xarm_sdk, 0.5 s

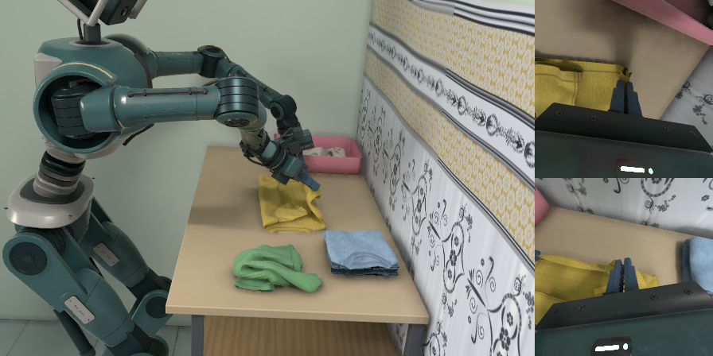R 572 29 90, 78 19 -60, 36 -92 18, 4. L 572 252 40, 34 -2 -94, 94 -1 34, 3. Base. Camera 337 -1340 646, 8 93 -37, 100 -6 6
right.set_servo_cartesian([571.8, 29.0, 89.9, 163.2, -51.2, 34.7])
right.set_gripper_position(31)
left.set_servo_cartesian([571.7, 251.7, 40.0, 160.1, 0.8, 89.2])
left.set_gripper_position(27)
base.move(0.0, 0.0, 0.0)

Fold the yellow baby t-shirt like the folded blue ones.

right.set_servo_cartesian([525.1, 29.0, 75.2, 154.7, -56.7, 41.5])
right.set_gripper_position(50)
left.set_servo_cartesian([558.8, 252.0, 37.5, 153.6, 1.0, 89.1])
left.set_gripper_position(0)
base.move(0.0, 0.1, 0.0)
